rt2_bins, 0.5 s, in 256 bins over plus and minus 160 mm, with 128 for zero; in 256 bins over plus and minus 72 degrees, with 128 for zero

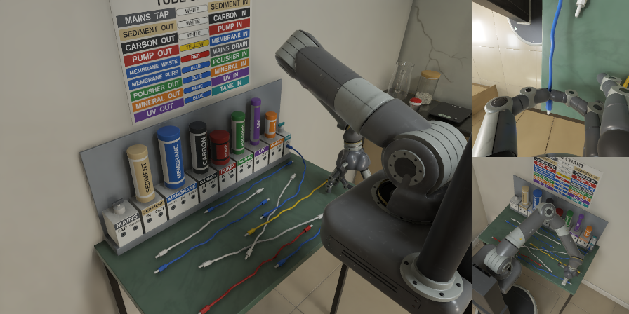R 354 -341 915, -25 -2 -97, 97 7 -25, 0, tips 0 -13 158, 30 95 176, 0 9 159, -30 103 174. Base. Camera -140 623 1715, 65 -53 -55, -63 -78 0

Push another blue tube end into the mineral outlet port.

0 135 128 192 127 147 128 255 128 128 128 128 128 128 128 127 128 128 128 128 128 128 128
